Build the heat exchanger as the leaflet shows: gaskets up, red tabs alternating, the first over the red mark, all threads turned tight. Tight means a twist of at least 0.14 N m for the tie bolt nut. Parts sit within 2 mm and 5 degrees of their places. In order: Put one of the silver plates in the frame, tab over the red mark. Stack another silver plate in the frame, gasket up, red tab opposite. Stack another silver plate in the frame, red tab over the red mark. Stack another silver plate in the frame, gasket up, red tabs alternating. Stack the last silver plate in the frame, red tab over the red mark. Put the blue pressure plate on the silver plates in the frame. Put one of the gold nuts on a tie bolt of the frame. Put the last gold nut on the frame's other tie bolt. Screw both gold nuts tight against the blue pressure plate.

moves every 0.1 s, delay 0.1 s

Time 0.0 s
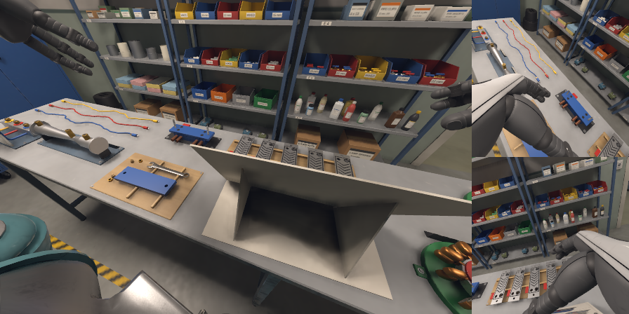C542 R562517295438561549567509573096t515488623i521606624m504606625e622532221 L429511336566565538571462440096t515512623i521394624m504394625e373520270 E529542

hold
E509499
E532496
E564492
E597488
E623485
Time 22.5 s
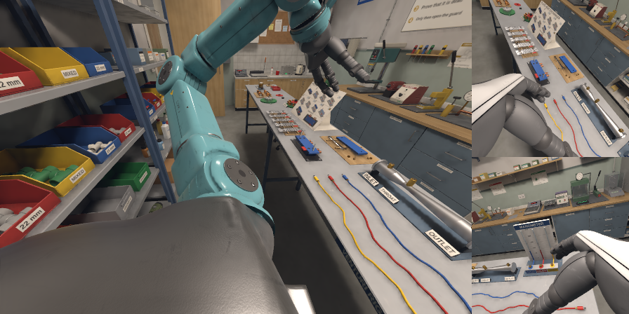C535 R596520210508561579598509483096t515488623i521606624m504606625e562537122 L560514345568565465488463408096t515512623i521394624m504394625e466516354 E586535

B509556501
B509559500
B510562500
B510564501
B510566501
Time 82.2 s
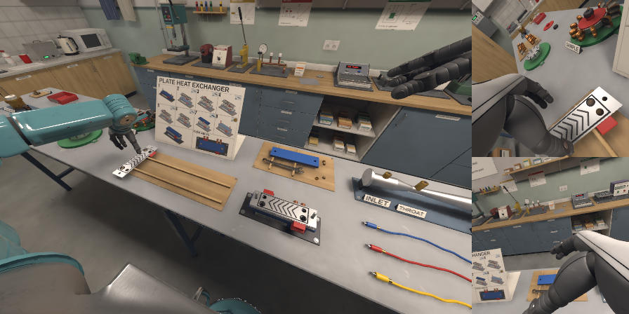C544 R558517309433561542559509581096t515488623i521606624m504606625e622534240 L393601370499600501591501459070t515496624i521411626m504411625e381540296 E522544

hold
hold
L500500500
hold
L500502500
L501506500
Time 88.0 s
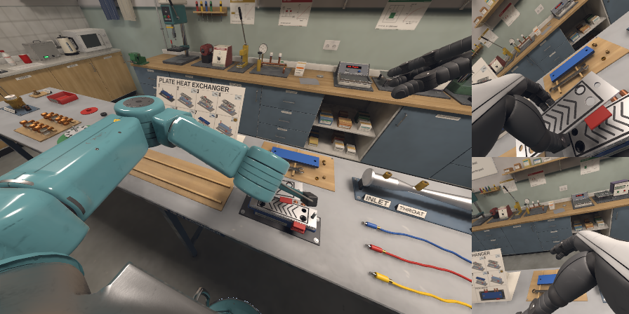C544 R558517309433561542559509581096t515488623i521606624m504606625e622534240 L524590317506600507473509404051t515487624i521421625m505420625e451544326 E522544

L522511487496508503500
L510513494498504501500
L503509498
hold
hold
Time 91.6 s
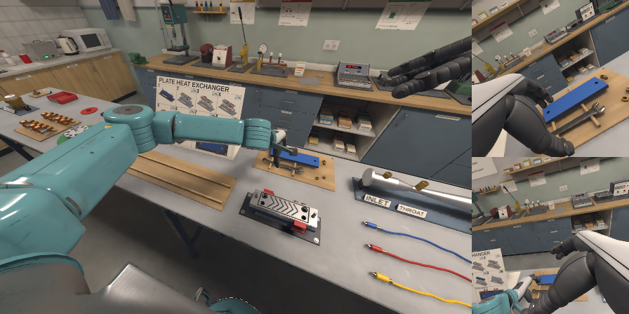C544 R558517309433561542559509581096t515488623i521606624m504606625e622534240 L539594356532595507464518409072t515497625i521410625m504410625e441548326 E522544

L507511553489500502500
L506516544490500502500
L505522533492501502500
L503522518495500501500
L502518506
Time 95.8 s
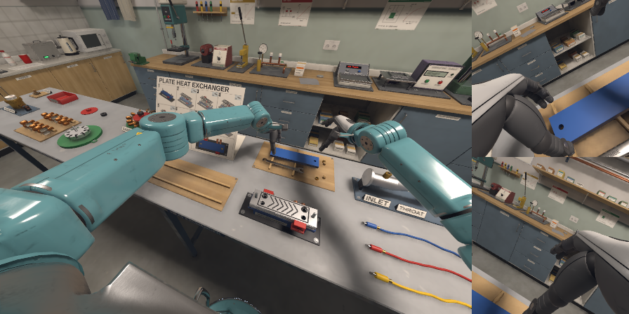C544 R583589374478588543534465588096t515488623i521606624m504606625e600564261 L543606382529595489463500407072t515497625i521410625m504409625e459551324 E522544

hold
R500500500
hold
hold
R500503499498500500500t500506501i500494501m500494500
R499508497495500500500t500511501i500489501m500488500
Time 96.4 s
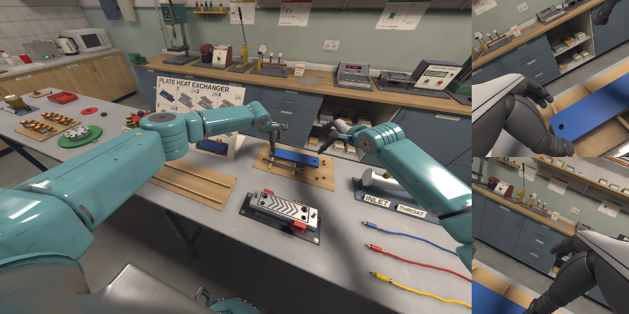C544 R583592373476588540536470588096t515488623i521606624m504606625e600564261 L543606382529595489463500407072t515497625i521410625m504409625e459552324 E522544

R499514494491499501500t500511501i500488501m500488500
R499519492488499502500t500506500i500495500m500489500
R499522491486500502500t500505500i500496500m500495500
R498523491486500502500t500505500i500497500m500499500
R498520493488500502500t500517501i500489501m500496500
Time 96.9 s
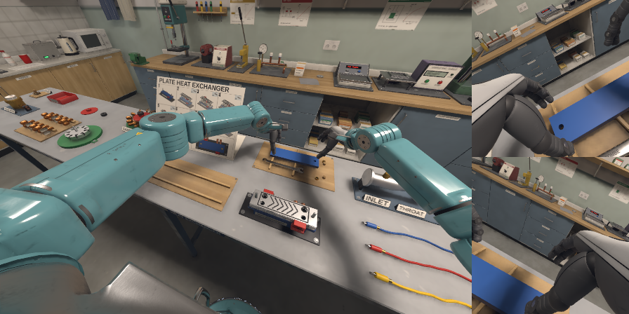C544 R583600369474593525536486592078t515500624i521594626m504592625e598563263 L543606382529595489463500407072t515497625i521410625m504409625e459552324 E522544

R499515494491500501500t500503500i500499500m500499500
R500508496495500501500t500498500
Ri500504499
R500500500499500500500
Rt500499500
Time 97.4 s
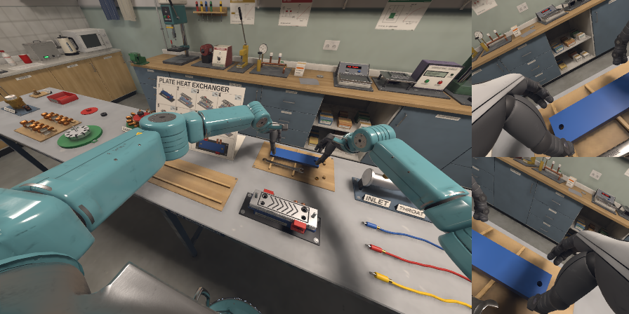C544 R582607366471595512536499593071t515505625i521590626m504590625e595563265 L543606382529595489463500407072t515497625i521410625m504409625e459552324 E522544

hold
hold
R500507501 L500507500
R500517501 L501516500
R499523501 L501521500
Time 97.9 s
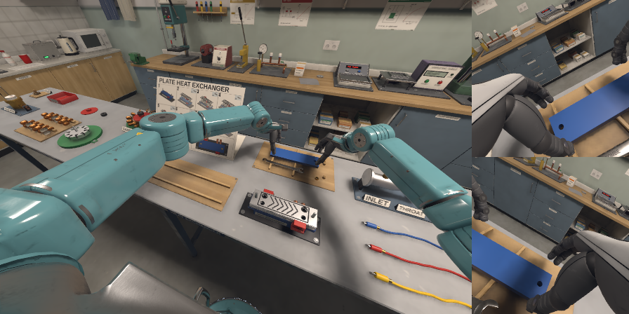C544 R582607366472595511536500593072t515503625i521591625m504590625e594563266 L543607382529595489463500407072t515497625i521410625m504409625e459552324 E522544

R500520501501501500500 L501519501
R500513500 L499513501
L500505500
hold
R500501500
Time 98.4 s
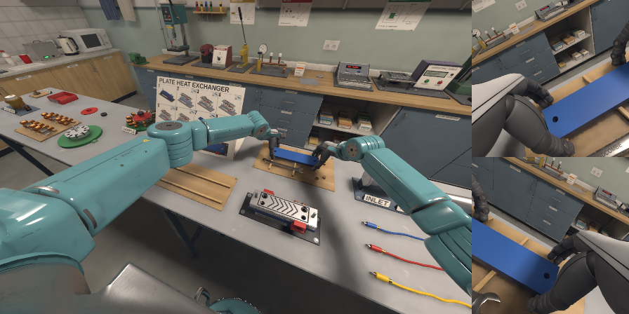C544 R582615367472595512537499593072t515503625i521591625m504590625e592566265 L543614382529595489463500407072t515497624i521410625m504409625e461556323 E522544

hold
hold
Rt500502500i500496500m500497500 Lt500497500i500504500m500503500
Rt500508500i500490500m500491500 Lt500491500i500509500m500509500
Rt500511500i500487500m500488500 Lt500488500i500512500m500512500
Rt500511500i500489500m500488500 Lt500488500i500511500m500512500
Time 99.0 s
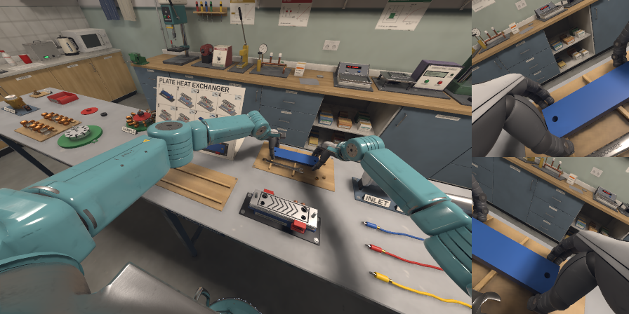C544 R582616367472595512537499593062t515507625i521584625m504585625e592566265 L543614382529595488463500407064t516495624i521416625m504415625e462556323 E522544

Rt500509500i500495500m500495500 Lt499489500i499500500m500505500
Rt500503500i500497500m500499500 Lt499496500i500502500m500500499
Rt501513499i500492499m500497499 Lt500487499i500507499m500502499
Rt502522497i499486498m500493498 Lt501478497i500515498m501506498
Rt502524496i499485498 Lt501477497m501507499
R500498500t502525495i499483497m500490498 L500500500t500475496i499517497m500510498
R501496500 L500498500
R501492501t502524496 L500494501
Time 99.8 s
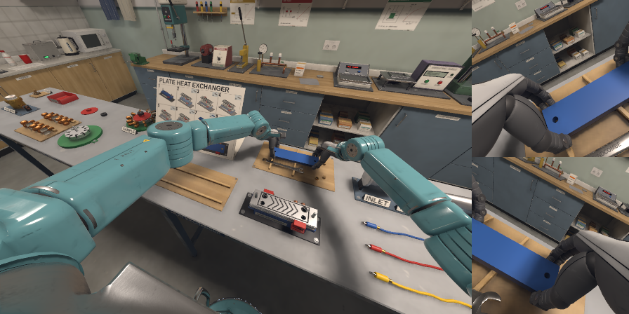C544 R582615366472595512537499593052t515512625i521579625m504580625e592566265 L543614382529595488463500407053t516488625i521421625m504421625e461556323 E522544

R500484500 L500486501t501475496
R500471499 L500472500e494483505
R499461496 L499462497
R495461486 L494461487
R489470474e525496483 L488469475500501500500
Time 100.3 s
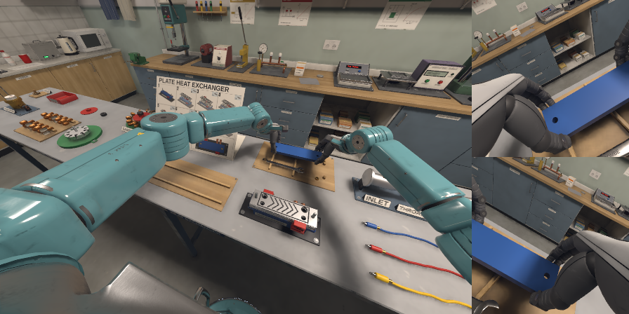C544 R582606366472595512537499593052t515512624i521579625m504579625e595563264 L543605381529595489463500407052t515489625i521421625m504421625e459550324 E522544

R485481466e526501478 L484480466
R484489461e523505476 L483489462
R483495459499501501500e520508475 L483494461
R483496459e517507477 L482496460
R483497459e515506478 L482497460
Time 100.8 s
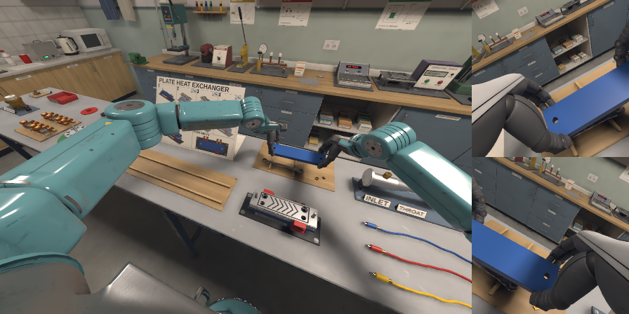C544 R574597349472595513538499593052t515512624i521579625m504579625e607564253 L536596365529595489462501407052t515489625i521421625m504421625e442546326 E522544

R483496460e513505479 L482496460
R483497459e512504481 L482497460
R483497459e510503482 L482497460
R482497459e509503483 L482497461500501501500
R483497460e507502484 L482496461
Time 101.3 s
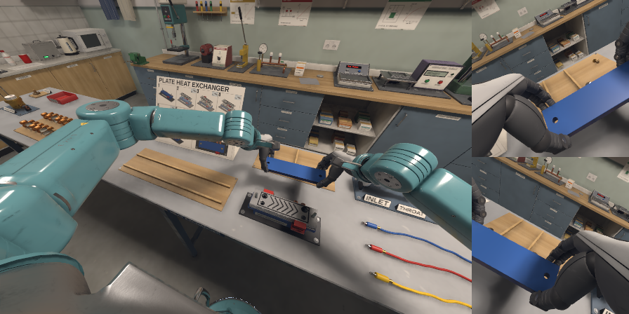C544 R565595328472595513538499592052t515512624i521579625m504579625e614567242 L526595344529595489462501407052t515489625i521421625m504421625e429545325 E522544

R483497460e506503486 L482497460
R484497460499501500500e505502488 L483497461
R485497464e504502491 L484497465
R487499470e502502493 L487498471
R491502479 L491502480
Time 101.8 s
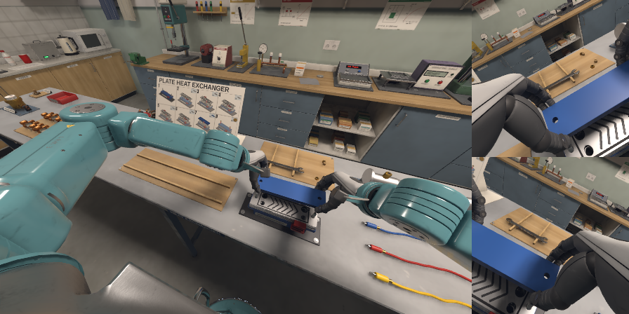C544 R556594308472595513539499592052t515512624i521579625m504579625e617569235 L518594324529595489462501408052t516489625i521421625m504421625e422546324 E522544

R495504488 L495504489
R498503495 L498502495
hold
hold
hold
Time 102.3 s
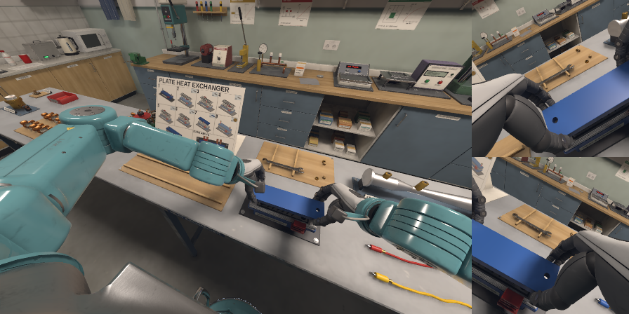C544 R554596302472595512539499592052t515512624i521579625m504579625e617570233 L515595318528595488462500408052t515489625i521422625m504421625e422547323 E522544

R500500500500500501500 L500500501500501500500
R500502499500501502500 L500501501499501501500
R500504499 L500503500
R500504499 L500503500
R500505500 L499504500
R500505500 L499505500
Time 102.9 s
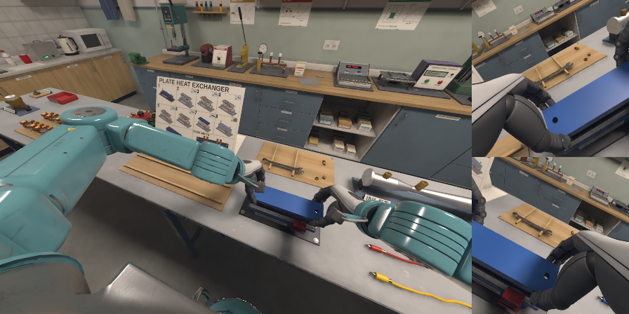C544 R554598302470595513540500592052t515512624i521579625m504579625e617571232 L515597318527595487461499408052t515489625i521421625m503421625e422548323 E522544

R500506499 L499506500
R500507499 L500507500
R500506499 L500506500
R501503500 L499504500
Lt503475496
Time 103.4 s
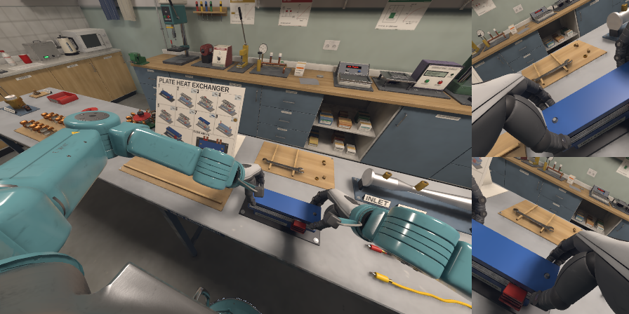C544 R554602302470595513540500592052t515512624i521579625m504579625e616573230 L515600318527595487461499408052t515489625i521422625m504421625e422550323 E522544

hold
hold
R500501499t500513499i500492499m500495499 L500500499t501487499i500508499m500504499
Rt501500500i500499500m500499500 L500501499t499500500i499500500m499500500
Rt500499500i500501500m500501500 Lt500501500i500499500m500499500
R500497500t500499500i500502500m500502500 L500498500t500501500i500498500m500498500
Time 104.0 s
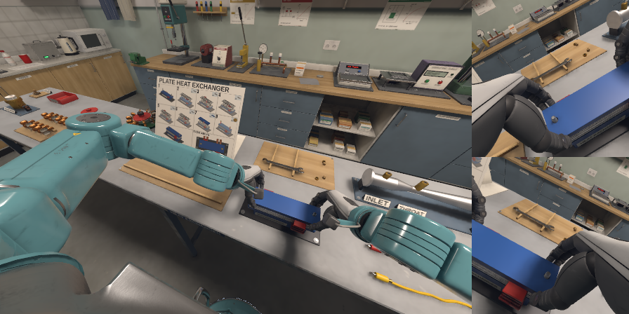C544 R554603302470595513540500592054t515511625i521579625m504580625e616574230 L515602318527595487461499408054t516490625i521421625m503421625e422551323 E522544

R501489502t500499500i500502500m500503500 L500489502t500501500i500498500m500498500e501490502
R501480504t500498500i500503500m500503500 L501479504t500502500i500497500m500497500
R502474505t500493500i500509500m500508500 L502474505t500507500i500491500m500491500
R502475505t500492500i500511500m500510500 L503475505t500508500i500489500m501490500
R501484503 L502484503t500506500
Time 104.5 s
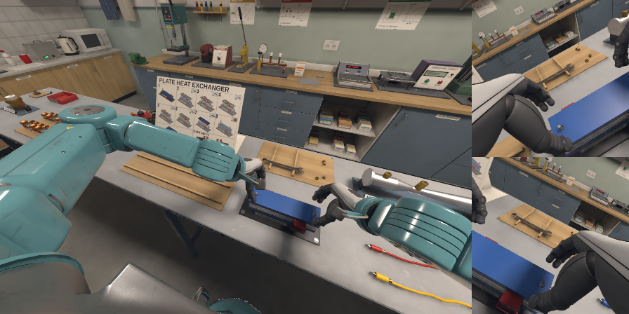C544 R554596303470595513540500592062t515507625i521584625m504584626e617571233 L516594319527595487461499408062t515493625i521416625m503416625e422546324 E522544

Rt500497500 Lm501496500
hold
R500500500
hold
Rt500501500 Lt500501500i500498500m500505499
Lt500505500i498493500m500523491
Lt500510499i496489499m501544470
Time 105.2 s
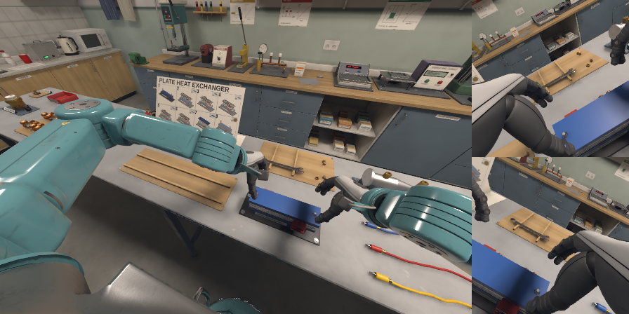C544 R555592304470595513540500592076t515501625i521592625m504592625e617569235 L516590320527595487461499408076t515499625i521407625m504409625e422544324 E522544

Lt500511498i495489498m502541455
Lt500508498
Lt500505499
Lm500502493
Lm500501495
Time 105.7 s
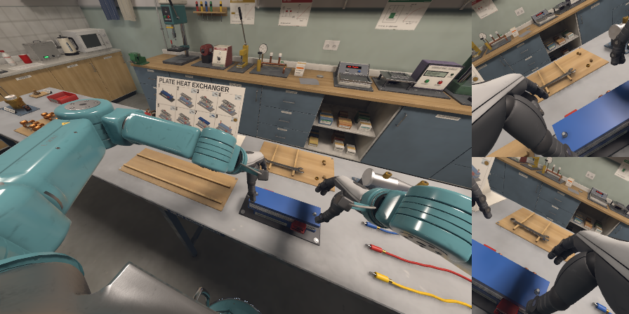C544 R555592304470595513540500592076t515501625i521592625m504592625e617569235 L516591320527595487461499408071t515511623i516395624m506456580e422544324 E522544

hold
hold
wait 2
Rt500497500i499503500m500489498
Rt500493500i497508500m500472487
Rt500489499i495511499m502455465
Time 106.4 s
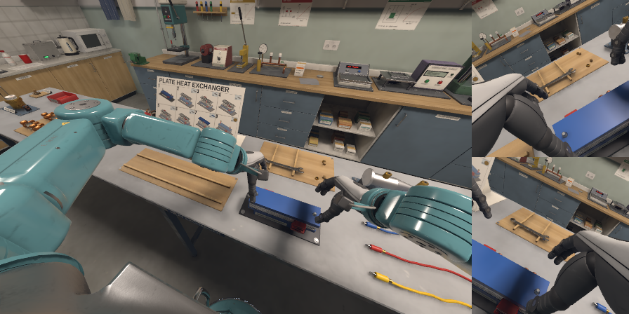C544 R555592304470595513540500592076t515501625i521593625m504590625e617569235 L516591320527595487461499408072t515513623i516394624m506457575e422544324 E522544

Rt500489498i495510498m502464457
Rm502480463
Ri499502499
Rm500499492
Rm500499497
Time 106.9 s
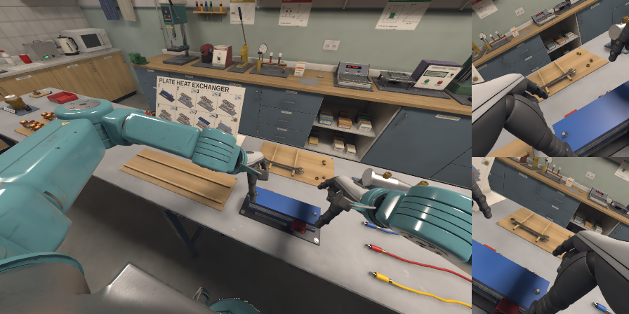C544 R555592304470595513540500592072t514488623i515605624m506544577e617569235 L516591320527595487461499408072t515513623i516394624m506457575e422544324 E522544

Rt501500500
hold
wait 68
R501490502500499499500t500508502i500491502e502491505 L501491502501501501500t500497501i500509502
R502481505500497498500t500514502i500485502 L502482505502501501500t500492502i500515502
R505481512502493495500t500515500i500484499 L506481516506503502500t500489501i500516498
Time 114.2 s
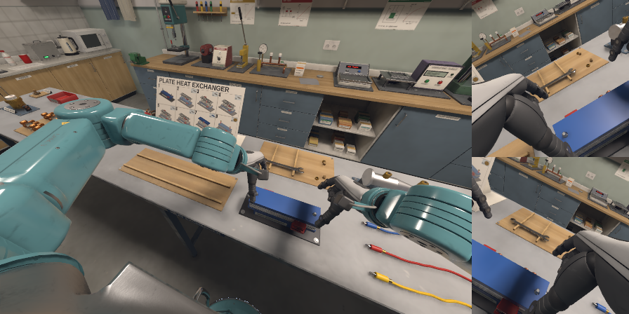C544 R555590304471595512539500592070t516489623i515604624m506543574e617568236 L516589320527596488460499408071t515512623i516396624m506457575e422543324 E522544

R508487520503489491500t500511497i500494500 L511486528510505504500t500489501i500506500e510487503
R510492524504486490500t500504499i500497497 L514491535512506505500t500490498i500503497e513488503
R511495525505486489500t500502498i500499499 L515494536513506505500i500503499
R511496524505486489500t500504502i500495500m500500499 L514495536513506505500t500493501i500512498m500500498
R510496524505486489500t499500500i500500499m501500500 L514495535513506505500t500499500i500500499m500500499
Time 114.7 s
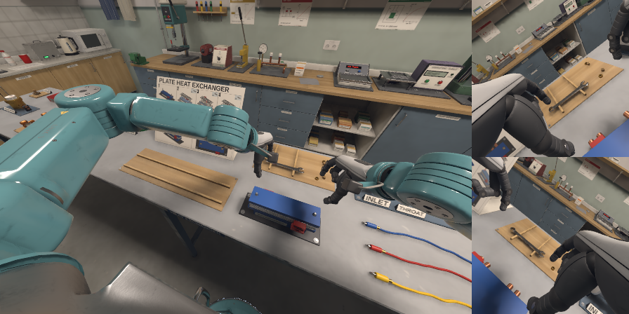C544 R559584314483598513520490598047t516504623i515588623m506543574e618562240 L521583335520598502453511413047t515497624i516412623m506457575e427537326 E522544

R511496524505486489500t502500499 L511496529510504504500t500497499i500499500
R511496524504486490500m500500501 L508498519507503503500t502501497i499494500m500500501
R509496522504487491500t501500499 L504499509504502501500t501501498
R507496518504489492500t498500499 Lt499502499
R506498513503492493500 L499500501t497500500
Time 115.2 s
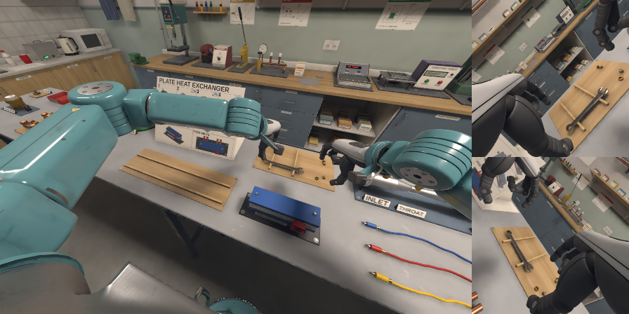C544 R565582327497598518492482598045t517506622i515588622m506543575e617558243 L526581348514598516445521419045t517494622i515412623m506457574e432537326 E522544

R504498509502495496500
R502499504501497498500
R501500501
hold
hold
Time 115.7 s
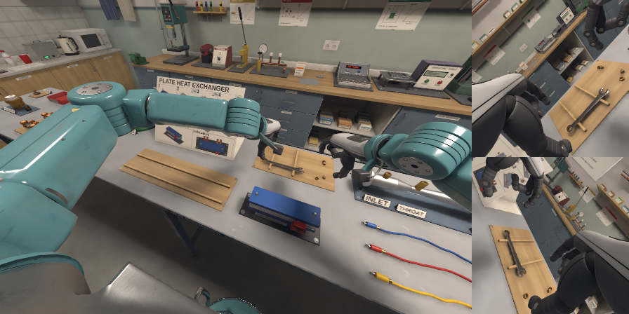C544 R567581331502598521482480596045t515506621i515588622m506543575e617557244 L526581348514598517445522419045t514494622i515412622m506457574e432537326 E522544

R500500500
R500499500 L500499500
Re502501503 Le501499502
R500499500e503505505 Le501502503
Re503509506 L500500500e501507504
Re503509507 Le501509504
Re503510508 Le501510505
